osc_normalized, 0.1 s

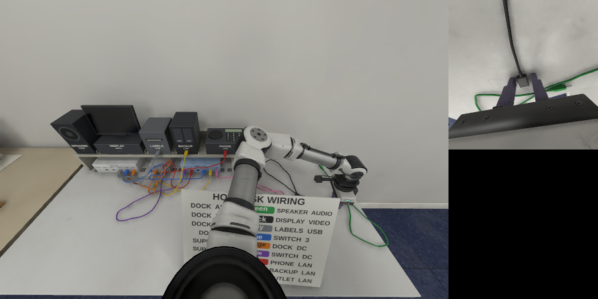R 572 -486 14, -5 -24 -97, 98 -21 0, 32. Base. Head 0 43. Camera 253 0 623, 73 0 -68, 0 -100 0

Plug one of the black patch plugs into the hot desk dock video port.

[0.000, 0.000, 0.000, 0.000, 0.000, 0.000, 1.00, 0.000, 0.000, 0.000, 0.000, 0.000]
